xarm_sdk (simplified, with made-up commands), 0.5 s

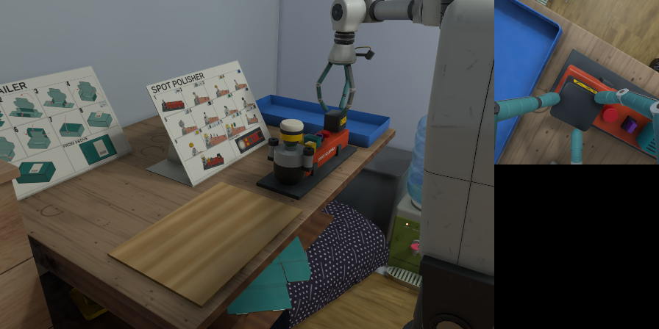R 494 -707 896, 0 0 -100, 0 100 0, 52, tips 0 -31 200, 29 16 200, -29 16 200. Base. Camera -3 468 1297, 53 -73 -44, -81 -59 0
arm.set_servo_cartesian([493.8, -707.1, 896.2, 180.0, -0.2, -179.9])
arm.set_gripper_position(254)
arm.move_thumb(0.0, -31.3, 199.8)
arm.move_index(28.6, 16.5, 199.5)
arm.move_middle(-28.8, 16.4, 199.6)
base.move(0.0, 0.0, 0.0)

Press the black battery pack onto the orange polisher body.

arm.set_gripper_position(135)
arm.move_thumb(0.0, -17.8, 198.7)
arm.move_index(16.8, 9.6, 198.5)
arm.move_middle(-16.4, 8.8, 198.6)
base.move(0.2, 0.1, 0.0)
